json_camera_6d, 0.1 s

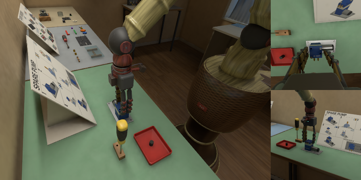R -57 62 614, -6 75 66, -48 -61 64, 62. Camera 533, 6 -75 -66
{"arm": {"position": [-0.057, 0.062, 0.614], "rotation": [-0.877, 0.276, -0.393, -0.476, -0.606, 0.637], "gripper": 0.062}}

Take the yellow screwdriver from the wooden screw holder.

{"arm": {"position": [-0.055, 0.040, 0.589], "rotation": [-0.880, 0.257, -0.399, -0.468, -0.608, 0.641], "gripper": 0.058}}
